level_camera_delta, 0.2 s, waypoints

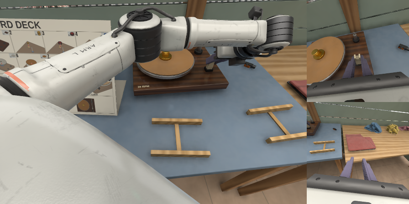R 674 251 -6, 17 58 79, 98 0 -22, 34. L 240 331 499, -13 72 68, 99 7 11, 21. Base. Head 35 50. Camera 423, 0 77 64, 100 0 0

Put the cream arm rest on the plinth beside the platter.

R500500501500500500500 L499506500506500495479 B500500500 E499500
